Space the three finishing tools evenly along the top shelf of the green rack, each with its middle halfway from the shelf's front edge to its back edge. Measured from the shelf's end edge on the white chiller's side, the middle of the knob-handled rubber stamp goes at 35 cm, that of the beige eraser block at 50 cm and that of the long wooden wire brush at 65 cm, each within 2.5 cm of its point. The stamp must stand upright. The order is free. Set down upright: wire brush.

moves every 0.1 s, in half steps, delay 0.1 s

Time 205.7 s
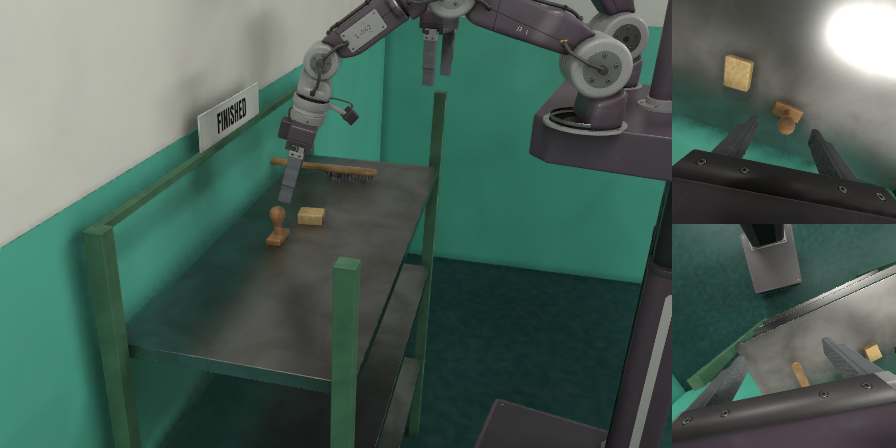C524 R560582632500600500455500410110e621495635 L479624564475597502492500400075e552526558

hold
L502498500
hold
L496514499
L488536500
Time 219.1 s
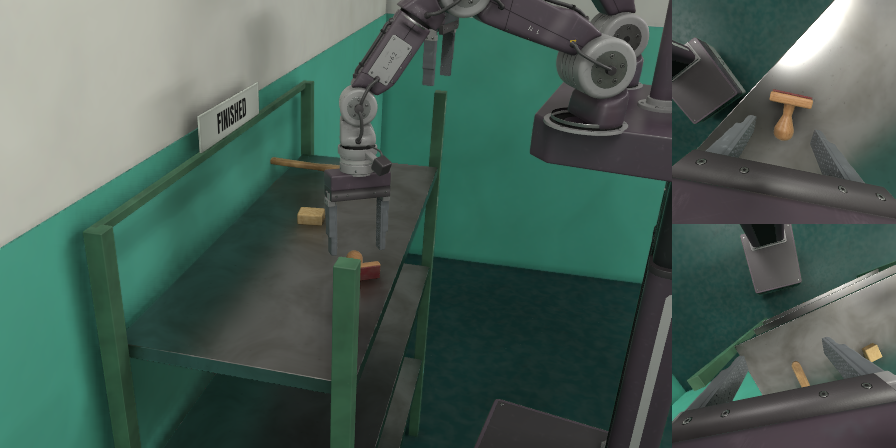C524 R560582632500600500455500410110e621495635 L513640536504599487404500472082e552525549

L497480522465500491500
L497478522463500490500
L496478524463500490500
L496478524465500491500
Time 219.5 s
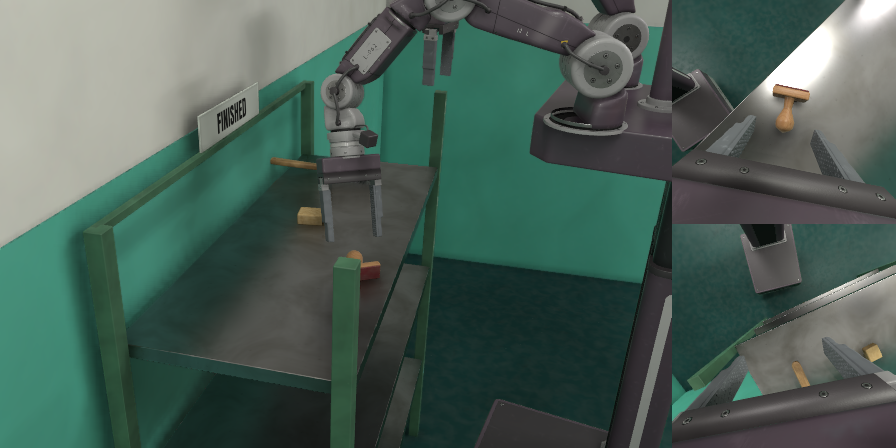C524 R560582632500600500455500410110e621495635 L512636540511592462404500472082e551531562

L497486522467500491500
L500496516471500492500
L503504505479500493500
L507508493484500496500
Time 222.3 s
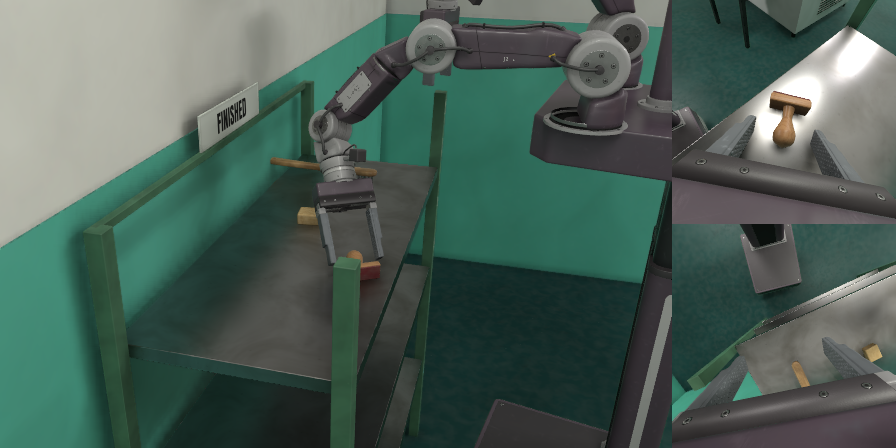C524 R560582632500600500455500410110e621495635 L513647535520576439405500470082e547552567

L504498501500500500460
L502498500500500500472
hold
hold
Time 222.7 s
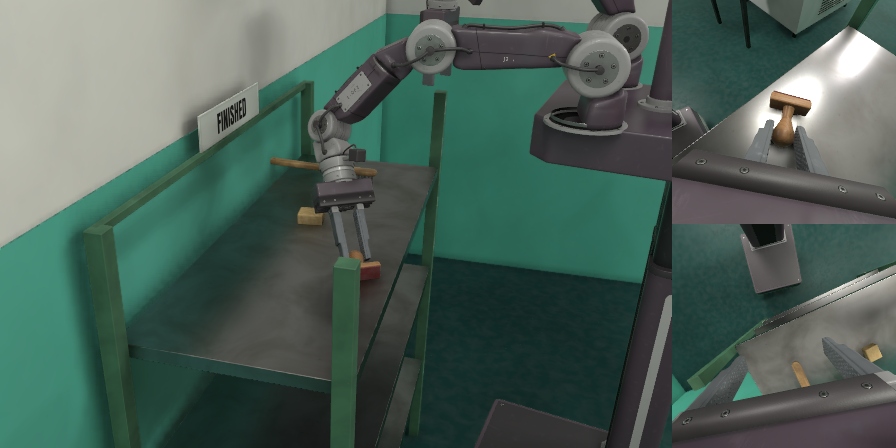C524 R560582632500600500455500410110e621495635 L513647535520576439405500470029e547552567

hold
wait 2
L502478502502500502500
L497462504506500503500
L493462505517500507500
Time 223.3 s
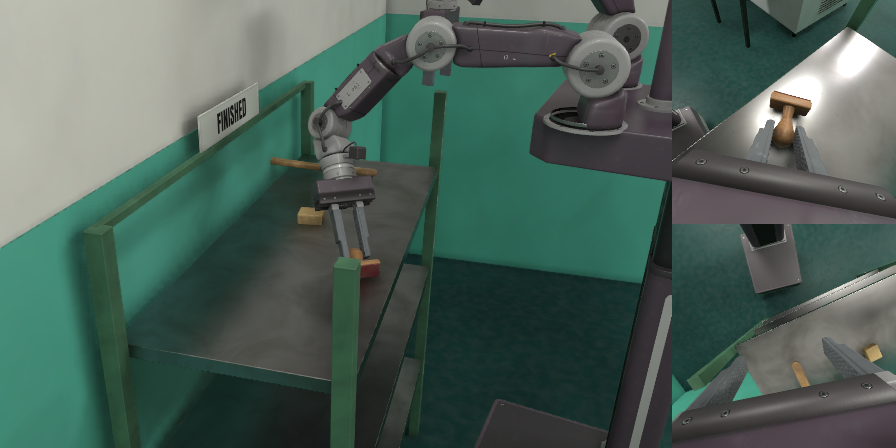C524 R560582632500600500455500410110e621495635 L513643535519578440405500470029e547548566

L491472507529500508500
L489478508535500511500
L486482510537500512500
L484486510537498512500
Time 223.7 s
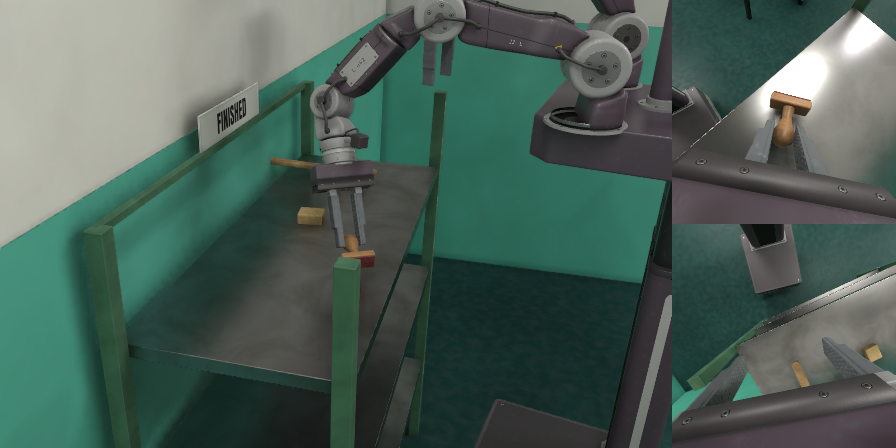C524 R560582632500600500455500410110e621495635 L510639536513591460405500470029e549534559

L482488509537498512500
L482488511537500512500
L482488511537500512500
L482490511534500513500
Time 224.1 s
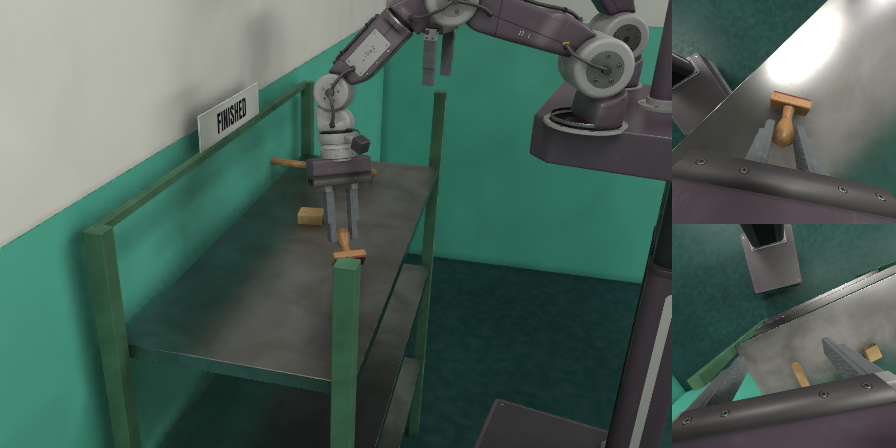C524 R560582632500600500455500410110e621495635 L506637539505599485405500469029e551528550

L482492511534500513500
L480490511537500512500
L480490511537500512500
L480492511537498512500
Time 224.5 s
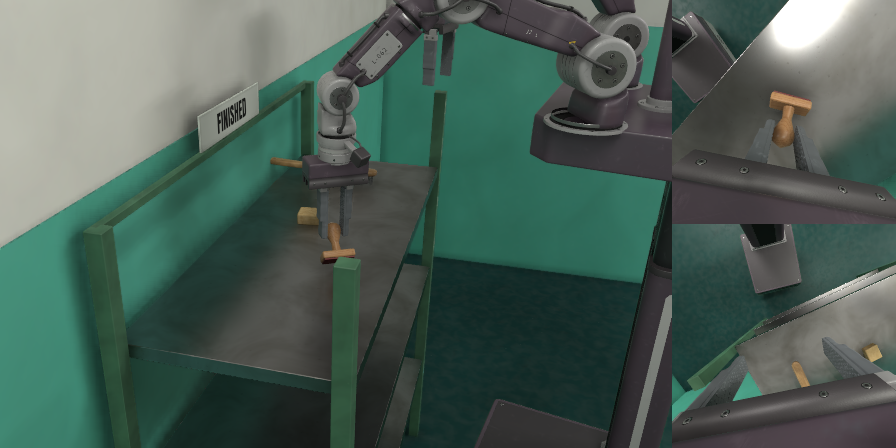C524 R560582632500600500455500410110e621495635 L501635541497599511405500469029e552527542

L480490511536498514500
L480490511536500514500
L482490511537500512500
L480488511537500512500
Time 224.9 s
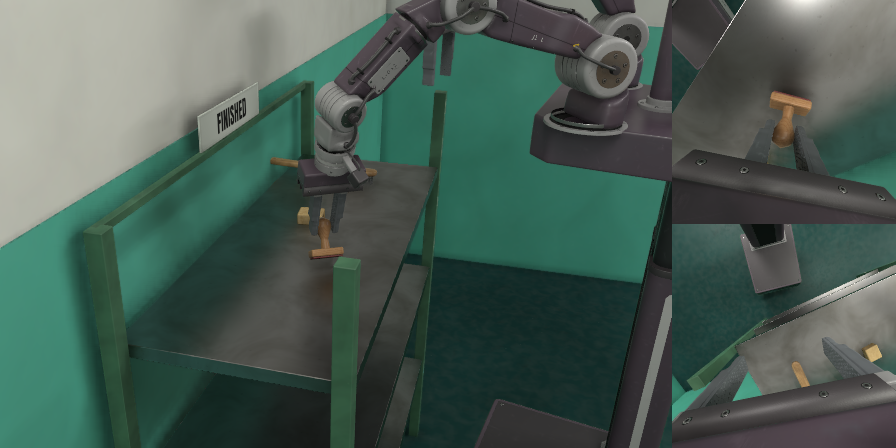C524 R560582632500600500455500410110e621495635 L496634543489592536405501469029e553531533

L478488511534500513500
L478490511534500513500
L478490509537498512500
L478492509535498511500
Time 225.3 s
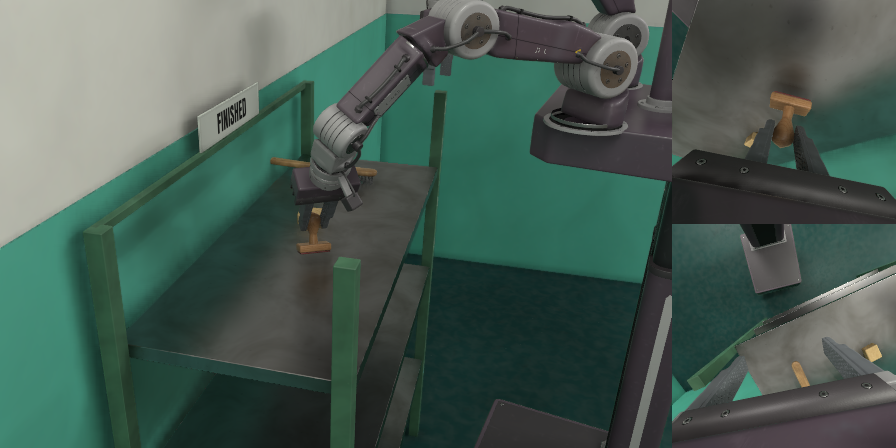C524 R560582632500600500455500410110e621495635 L491632545481579558405501468029e552541525

L481494507531500511500
L485498506523500510500
L491502505517500507500
L497508504510498503500
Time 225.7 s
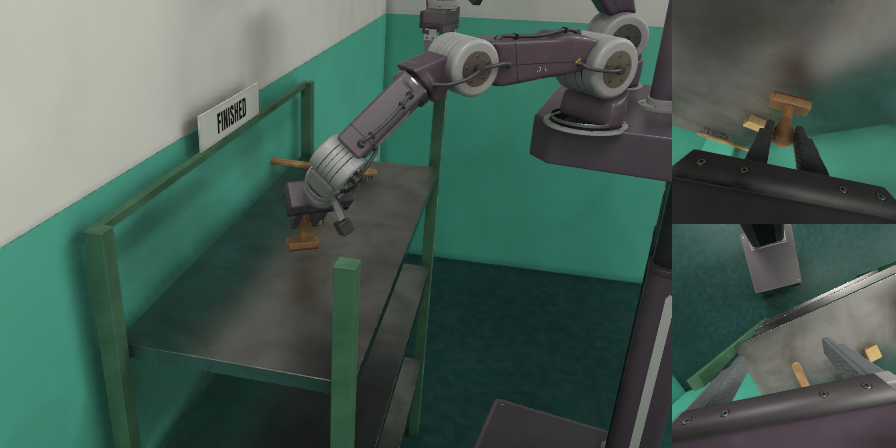C524 R560582632500600500455500410110e621495635 L487632546477566571405501469029e552554521

L499512504
L502508502
hold
hold
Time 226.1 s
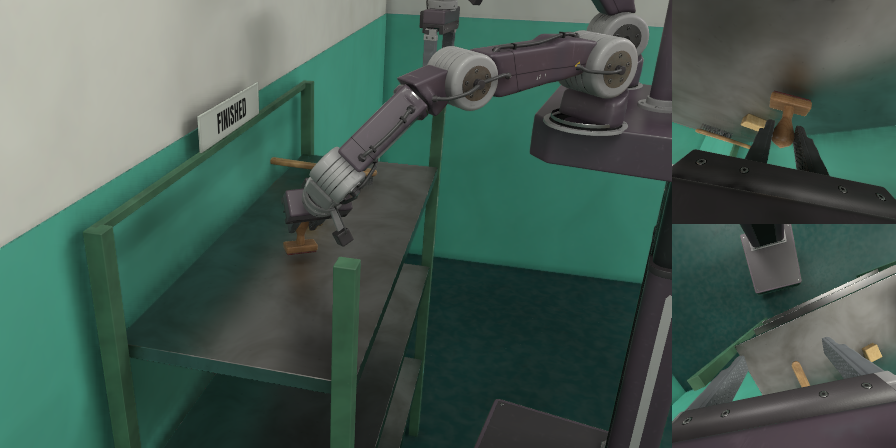C524 R560582632500600500455500410110e621495635 L487634546476565572405501468029e553557521

hold
L502504502
L502512502
L504512501
L504508501
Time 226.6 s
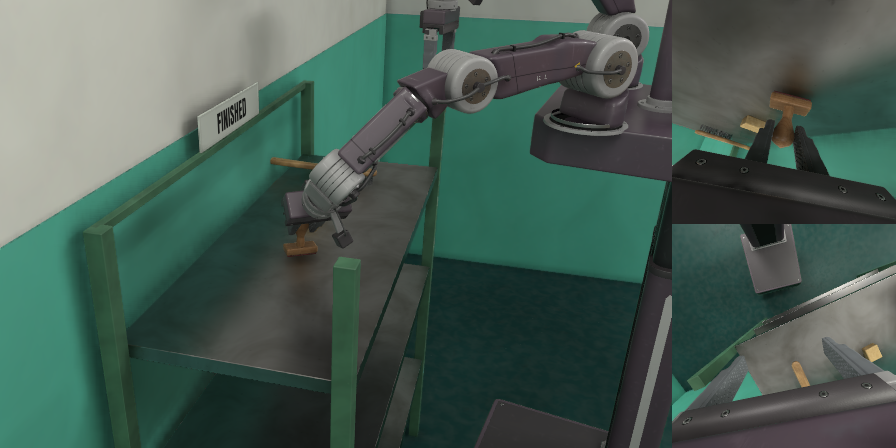C524 R560582632500600500455500410110e621495635 L487636546476565572405501468029e553559521

hold
hold
hold
hold
L502498500502500500540
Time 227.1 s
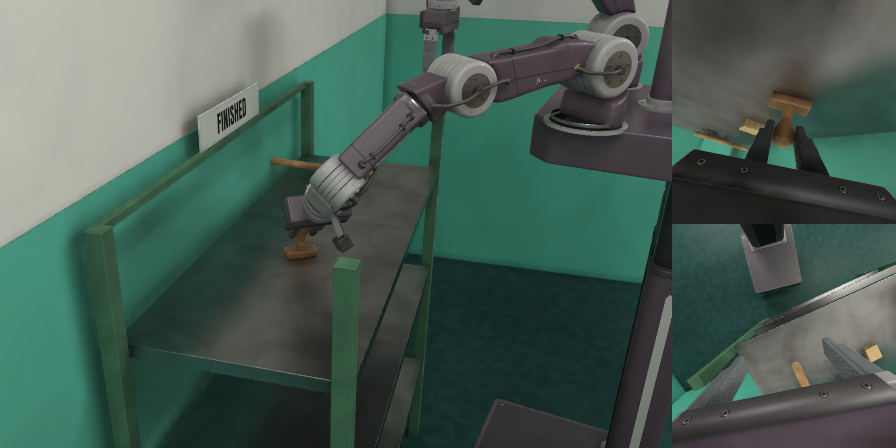C524 R560582632500600500455500410110e621495635 L487637546476565572405501468029e553559521

L502498500502500500540
L504498501500500502540
L504496503500500502516
hold
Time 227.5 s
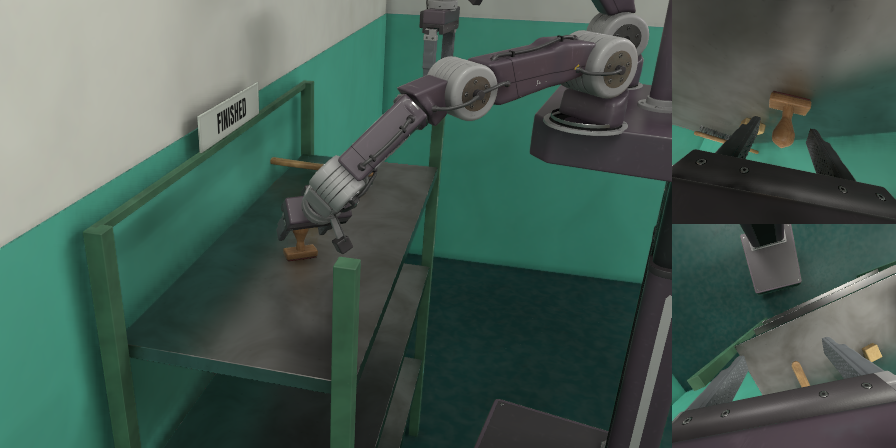C524 R560582632500600500455500410110e621495635 L487637546476564573405500468069e553560521

hold
hold
hold
hold
hold
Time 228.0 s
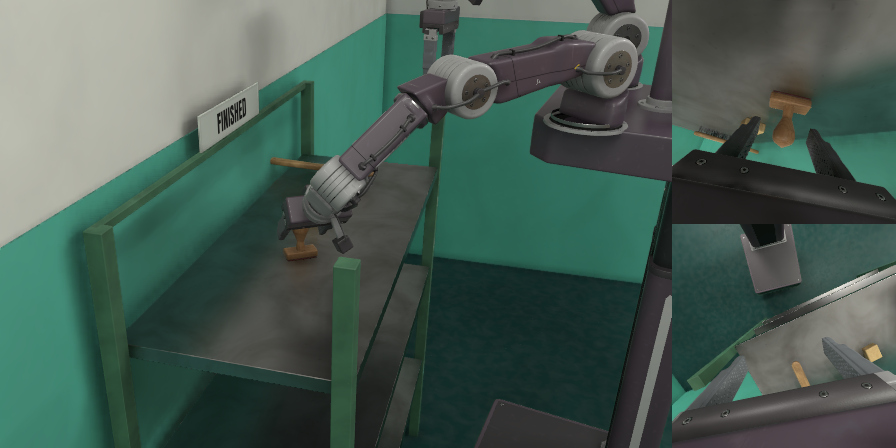C524 R560582632500600500455500410110e621495635 L487637546476564573405500468078e553560521

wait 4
L504496501
hold
hold
hold
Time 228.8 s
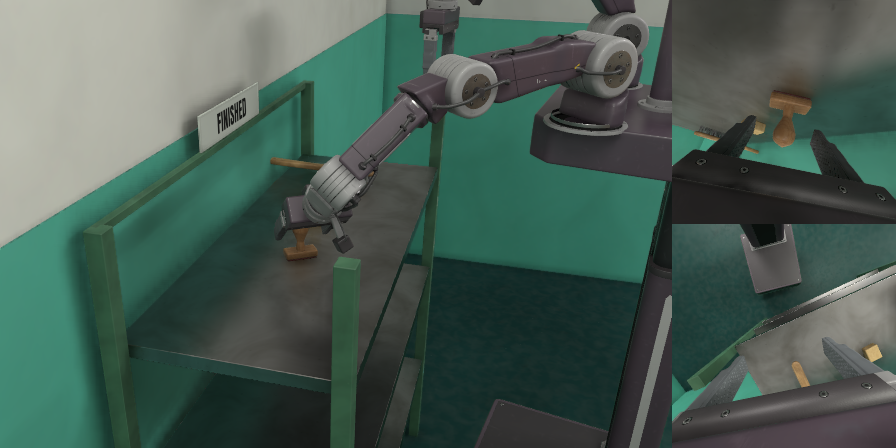C524 R560582632500600500455500410110e621495635 L487637546476564573405500468081e553560521

L508482487500500500507
L514462472
L521442457498498498500
L523432455497494495500
L520442487491484491500
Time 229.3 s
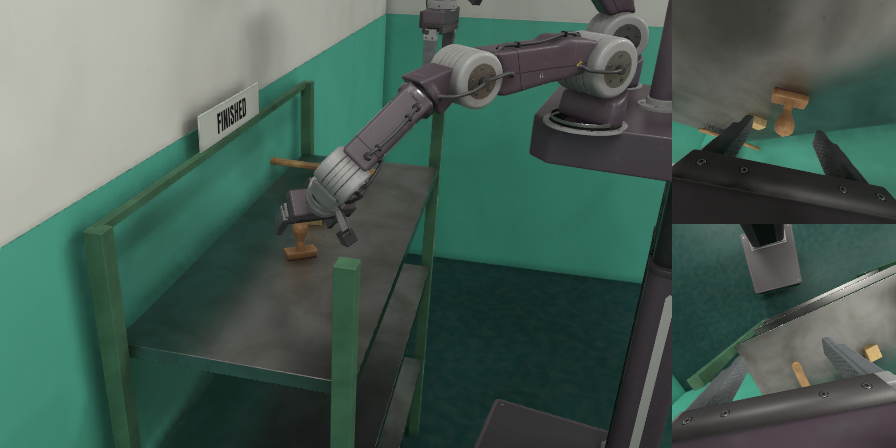C524 R560582632500600500455500410110e621495635 L489628539475565572406501467088e555549517

L516462529488476486500
L509486558486472484500
L504502565485472481500
L505510561485472481500
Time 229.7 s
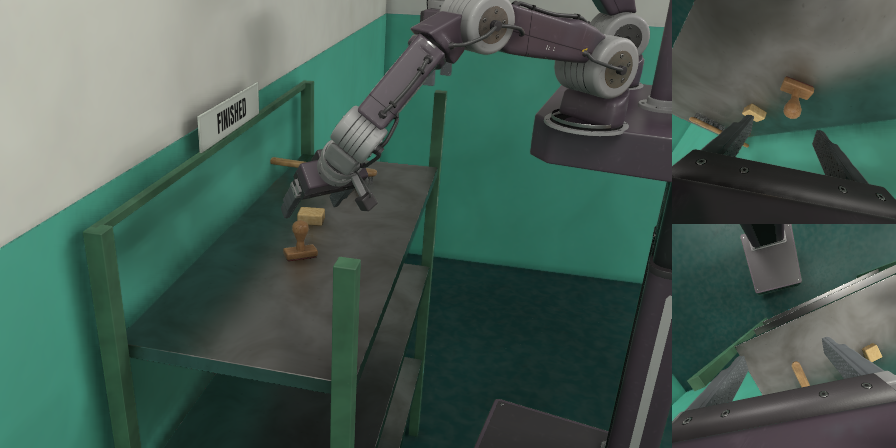C524 R560582632500600500455500410110e621495635 L491622545470573561414506450088e556529526

L503512557485470481500
L504510555487470482500
L504508555486472484500
L504508553486472484500
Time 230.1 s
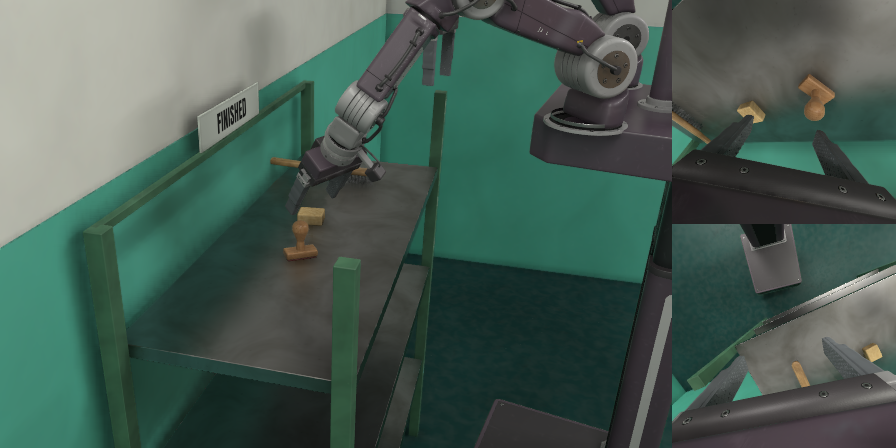C524 R560582632500600500455500410110e621495635 L491625556469582548426510434088e556523535

L504508555484470483500
L504508555485470481500
L504508555487470482500
L504508555486470484500
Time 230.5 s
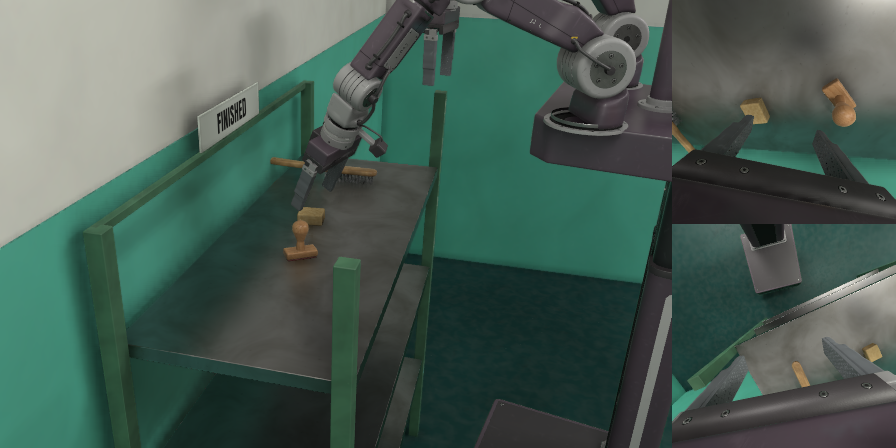C524 R560582632500600500455500410110e621495635 L492628569472591530445510417088e555519552

L505510557486470484500
L505512559487470482500
L505516557485470481500
L502524551486472486500
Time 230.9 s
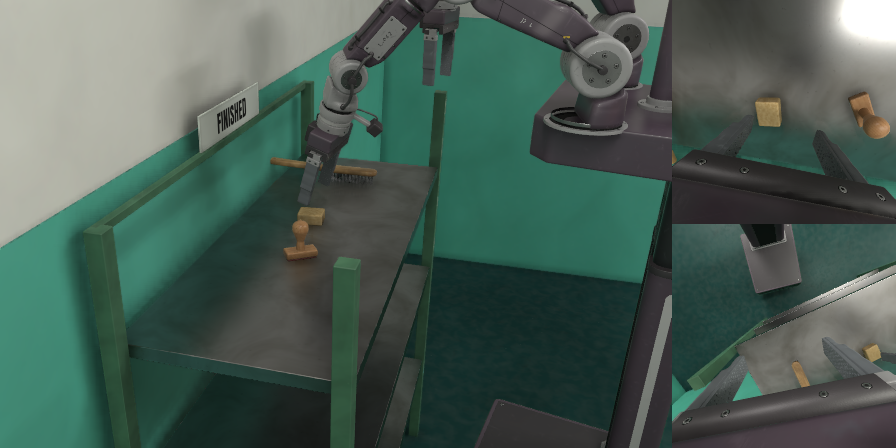C524 R560582632500600500455500410110e621495635 L492630581479597515465507407088e554524565

L502532543488474488500
L502534525491480491500
L500528510495486493500
L502516502
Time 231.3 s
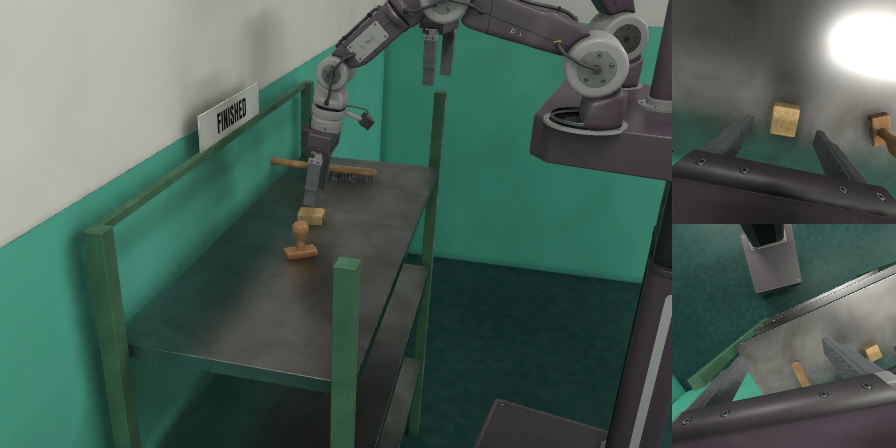C524 R560582633500600500455500410110e621495635 L492637588486599503481501402088e552533572

hold
hold
hold
hold
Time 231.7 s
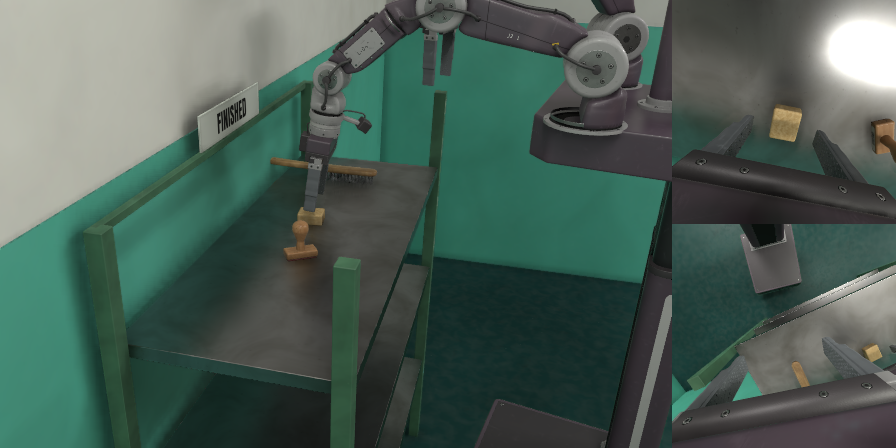C524 R560582632500600500455500410110e621495635 L492638588487599503483501401088e551534572

L500514500498498500500
L498530500
L496538499
L496534501500498502500
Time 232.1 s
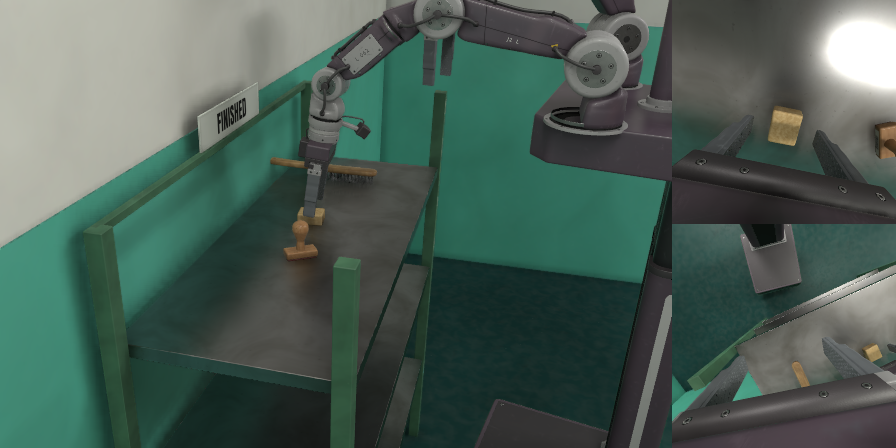C524 R560582632500600500455500410110e621495635 L491644588487599502484500401088e550539572

L498526500
L500516500
L502506500
hold
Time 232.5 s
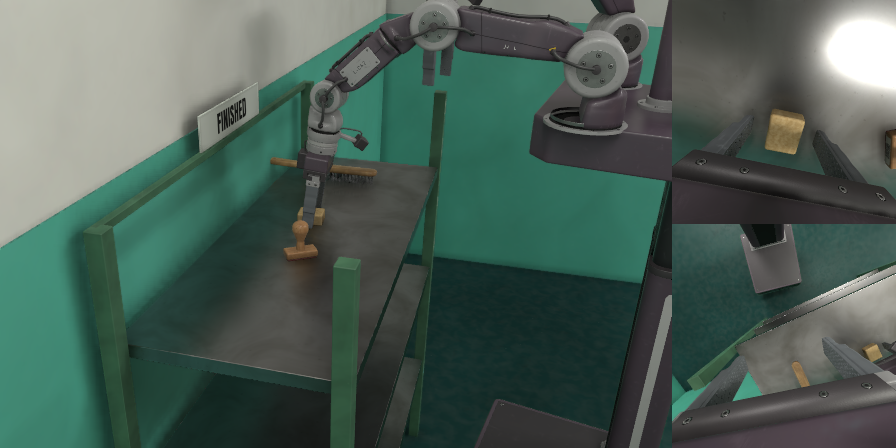C524 R560582632500600500455500410110e621495635 L490648588486599502485500401088e549543572

hold
L502498500500500500460
L502498500500500500460
L502498500500500500460
L502498500500500500465
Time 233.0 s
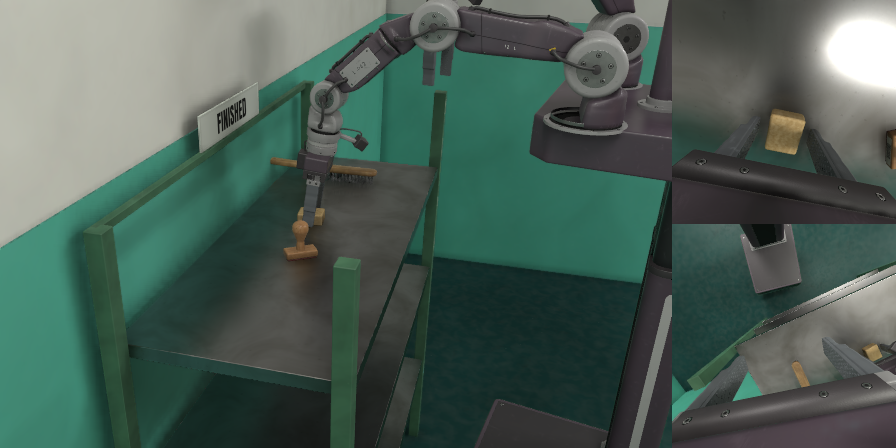C524 R560582632500600500455500410110e621495635 L490648588487599502485500401048e549543572

hold
L504498501
hold
hold
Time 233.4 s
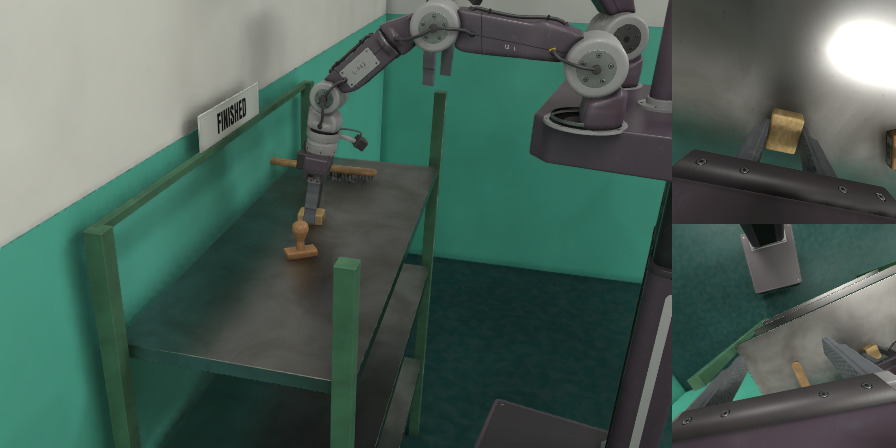C524 R560582632500600500455500410110e621495635 L490648588487599502485500401041e549543572

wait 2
L504480499500500502490
L509462495
L523456481
L537468469
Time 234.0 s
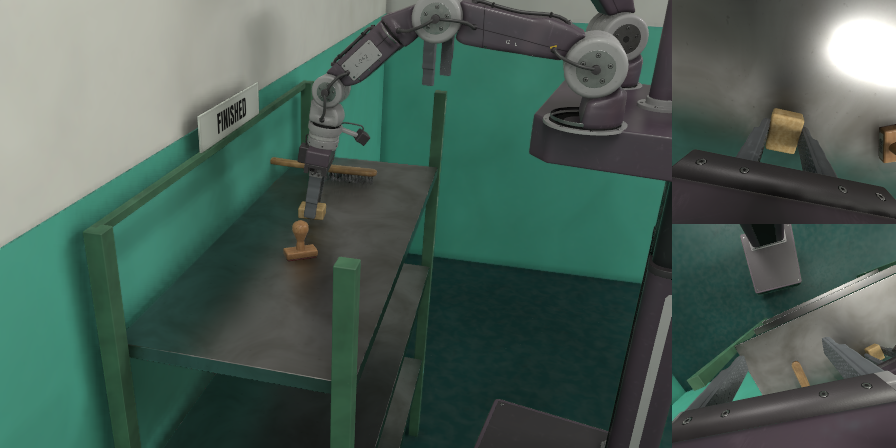C524 R560582632500600500455500410110e621495635 L492643587486599502484500401041e551536571

L533496469
L523520479
L512520490
L504508499
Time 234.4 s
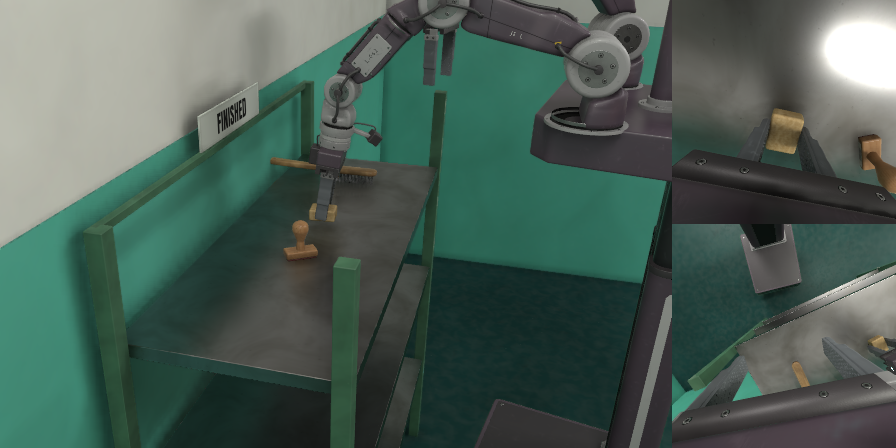C524 R560582632500600500455500410110e621495635 L497644582486599502485500401041e551533569

hold
hold
hold
L504506499
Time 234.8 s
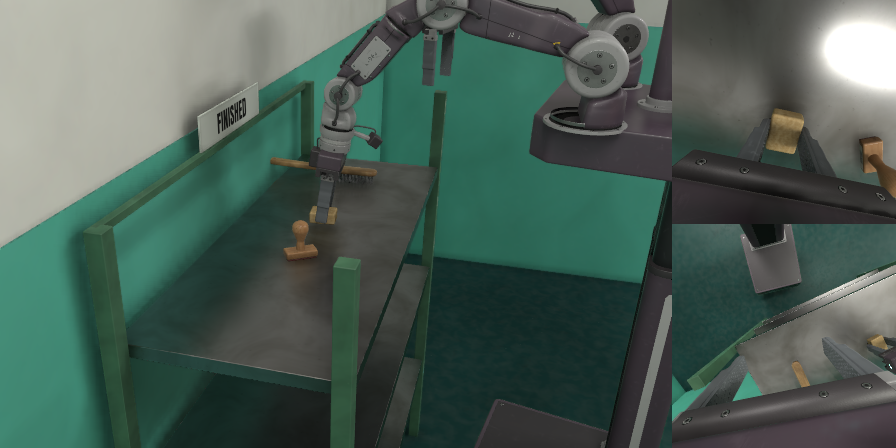C524 R560582632500600500455500410110e621495635 L497645582486599502485500401041e551533569

L502514498
L502516500
L502510502
hold
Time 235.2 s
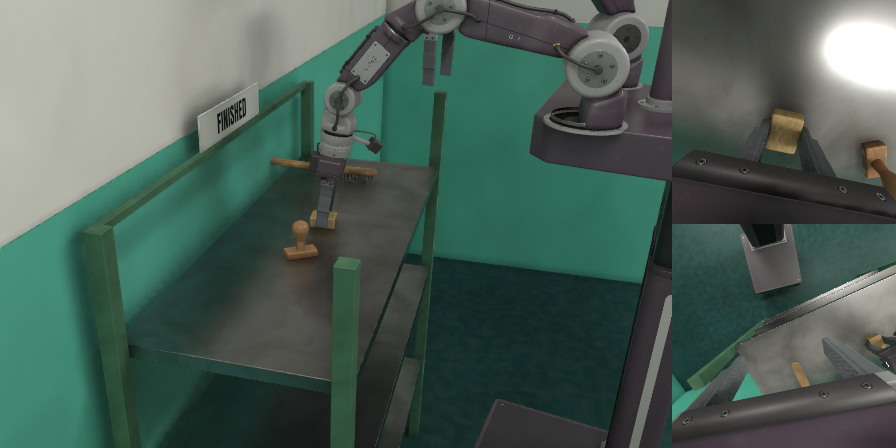C524 R560582632500600500455500410110e621495635 L497648582486599502485500401041e551535570

L502500500
hold
hold
hold
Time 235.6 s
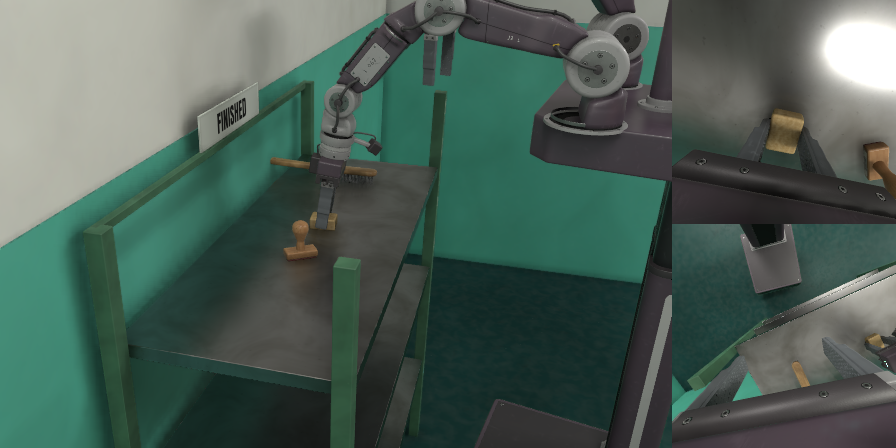C524 R560582632500600500455500410110e621495635 L497648582486599502485500401041e550535569

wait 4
L502500500500500500540
L502500500500500500540
L502500500500500500540
L502498500500500500536
hold
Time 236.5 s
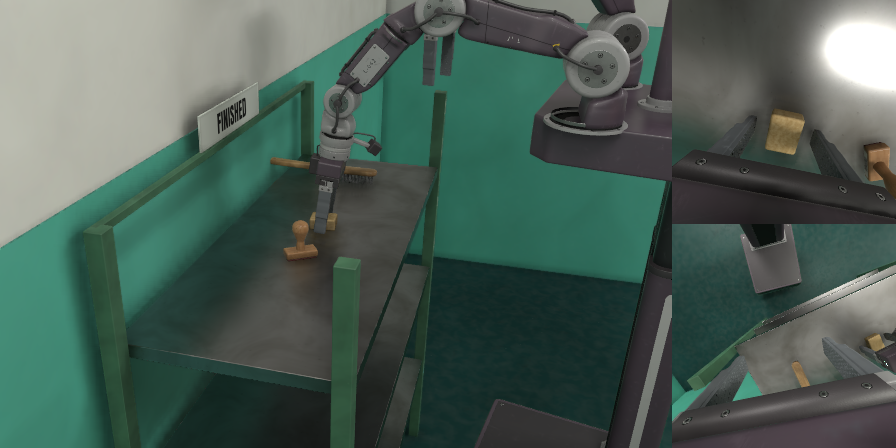C524 R560582632500600500455500410110e621495635 L497648582487599502484500401081e550536569

hold
L502498500
hold
hold
hold
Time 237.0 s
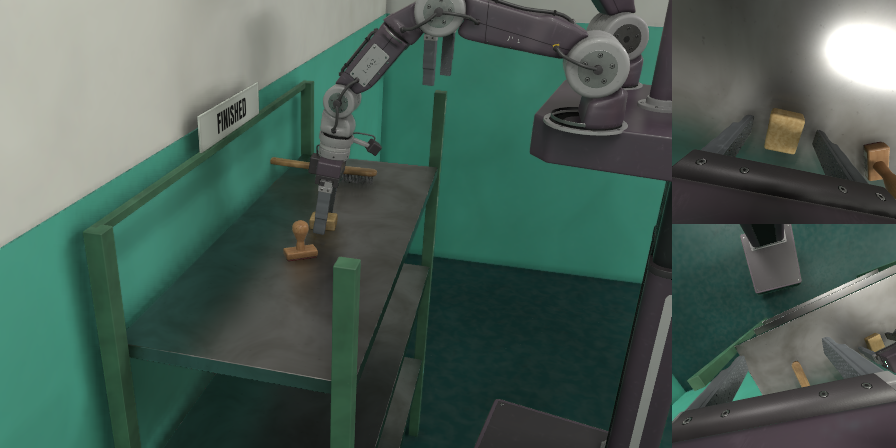C524 R560582632500600500455500410110e621495635 L497648582487599502484500401088e550536569

R487516506501498504465 L506480499
R470536514503496507500 L510460498
R450556523504496511500 L517442493
R435570529504494515500 L524430485
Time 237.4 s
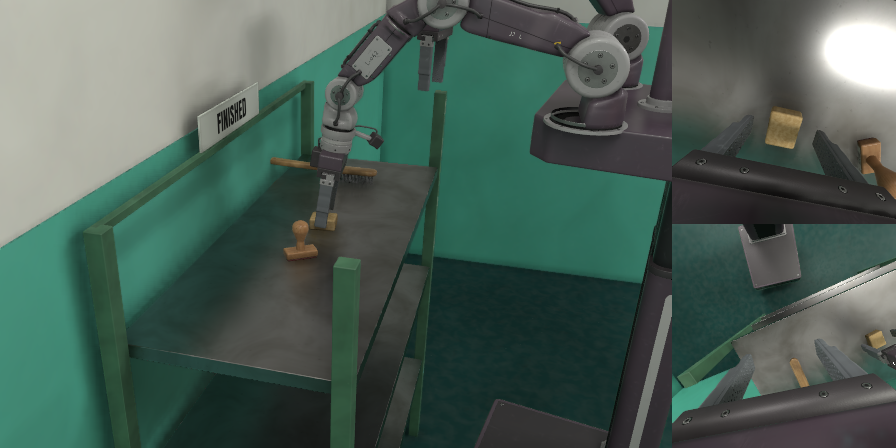C524 R554589635496600502457500410075e616498635 L498641581486599502484500401088e552529569

R428578532505492519500 L532422477
R424580533507490521500 L539422469
R425580531509490522500 L542424466
R423580531509490524500 L542430464
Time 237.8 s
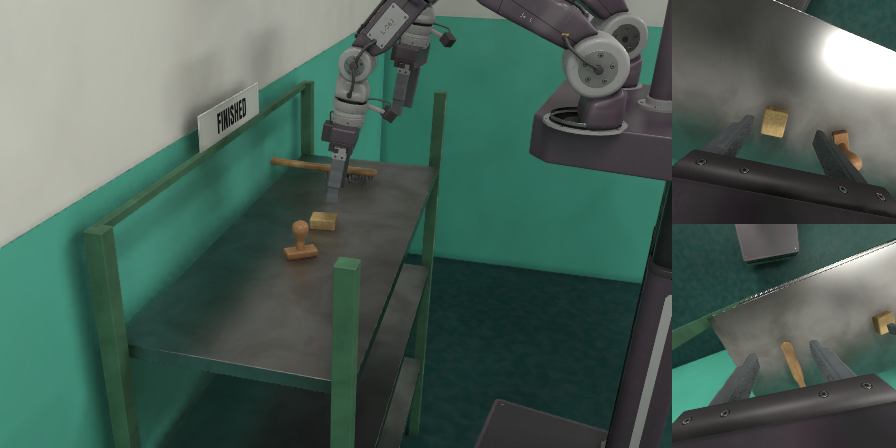C524 R538606641484599506463499407075e605508637 L505626575486599502485500401088e560514564

R423580531509490524500 L537440469
R424578533507490523500 L530454476
R425580531507490521500 L518474487
R429580528507492521500
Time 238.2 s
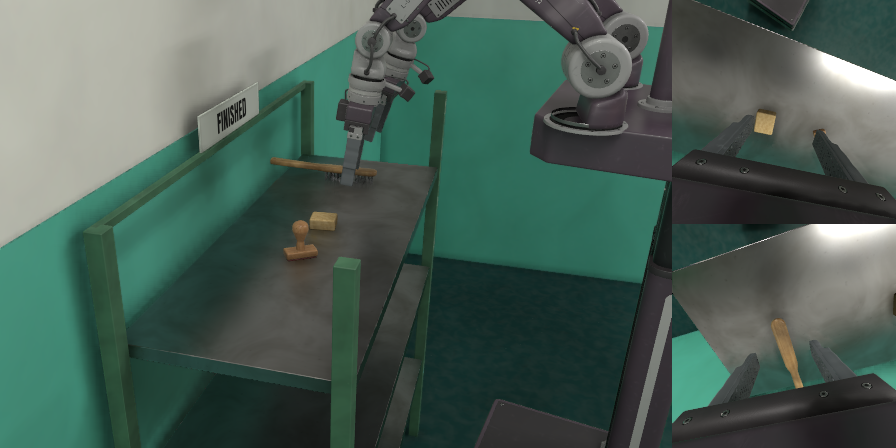C524 R522623648470595509470499405075e595523639 L511616570486599502485500401088e567505561

R444574522506494517500 L504498501
R461560516504496513500
R480532509503496509500
R495510503
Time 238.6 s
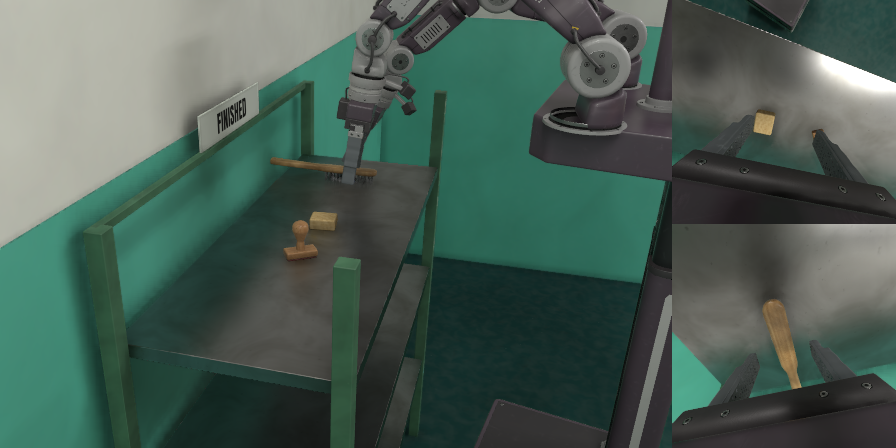C524 R512636651462592510474500403075e590535641 L511616570487599502485500401088e567505561

R502498500
hold
hold
hold
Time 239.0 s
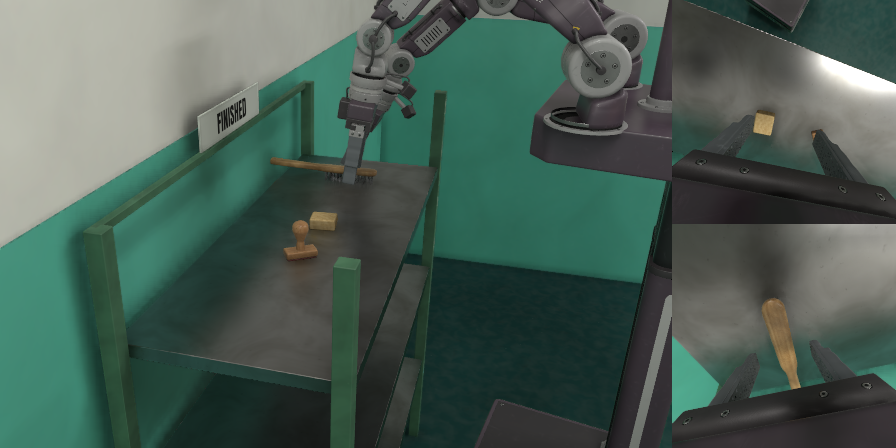C524 R512636651461591510474500403075e590535641 L511616570486599502485500401088e567505561

hold
R504496503
hold
hold
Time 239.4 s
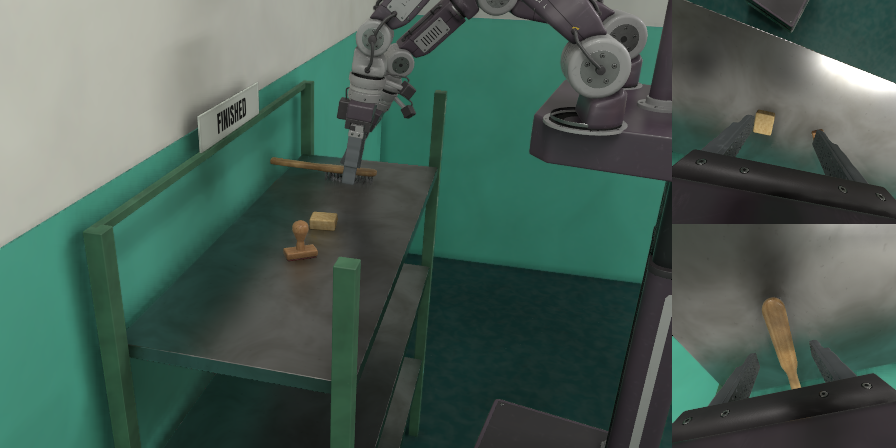C524 R512635651461591510474500403075e590535641 L511616570487599502485500401088e567505561

hold
R496516501
R490534502500502500500
R485542504
